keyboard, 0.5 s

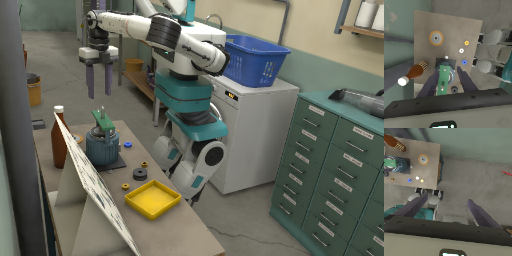R -390 227 1462, 0 100 0, -48 0 88, 128. L -293 423 1110, 0 100 0, 70 0 71, 57. Base. Camera 1432, 5 43 90, 99 -11 0

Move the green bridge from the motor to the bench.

L> d26 f18 s67 e15
